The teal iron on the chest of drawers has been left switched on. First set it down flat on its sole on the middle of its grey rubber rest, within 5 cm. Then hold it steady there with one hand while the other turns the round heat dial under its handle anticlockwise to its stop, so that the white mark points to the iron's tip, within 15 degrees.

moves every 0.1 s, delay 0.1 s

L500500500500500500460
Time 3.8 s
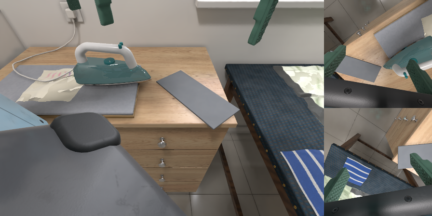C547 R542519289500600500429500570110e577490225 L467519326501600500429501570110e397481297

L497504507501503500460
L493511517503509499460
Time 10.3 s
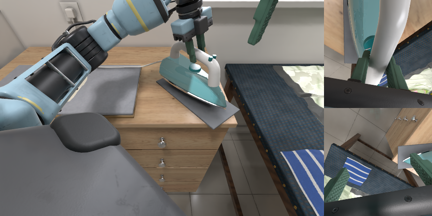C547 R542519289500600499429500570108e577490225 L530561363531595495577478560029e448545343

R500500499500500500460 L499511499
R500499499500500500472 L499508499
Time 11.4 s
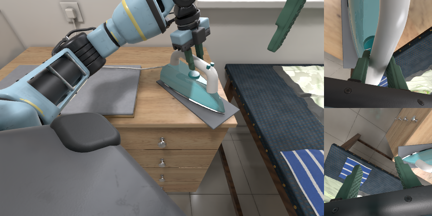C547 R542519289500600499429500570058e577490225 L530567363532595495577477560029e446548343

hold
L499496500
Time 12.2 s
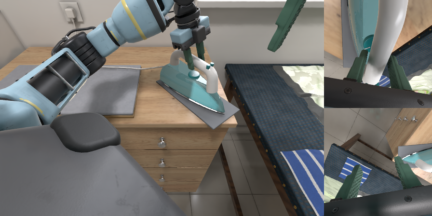C547 R542519289500600499429500570058e577490225 L530566363532595496577477560052e446548343

hold
hold
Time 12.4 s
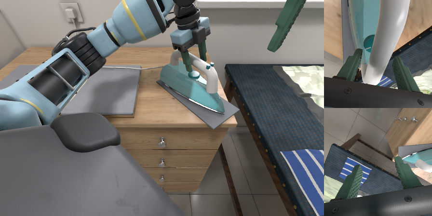C547 R542519289500600499429500570058e577490225 L530567363532595495577477560055e446548343

R499504504501502504500 L498495500
R498511511502504510500 L494487501500500501500
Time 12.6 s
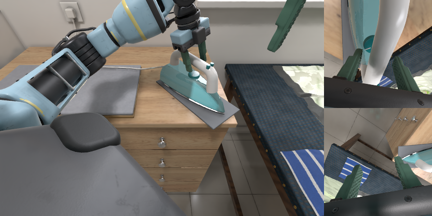C547 R542520289498600500430498571058e578491225 L530566363532595495577477560055e446548343

R497520521502508517500 L490479501504501500500
R496527529503511524500 L486473501510503498500
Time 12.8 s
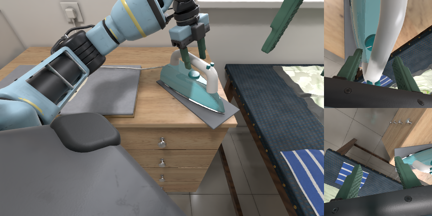C547 R541524293486599502434489575058e580495227 L528562363531595497577476559055e445546343

R495531533504513528500 L484478499518505497500
R495531534504514530500 L484490497525507496500
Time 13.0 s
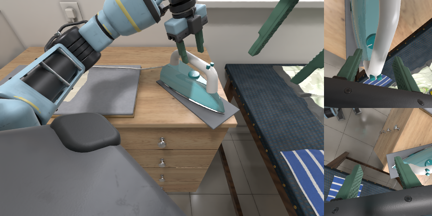C547 R540531300467594507445475580058e585504228 L524557363534594508579467552055e441544343

R496530534503515531500 L486499496529508496500
R498530533501516530500 L487501496530509495500
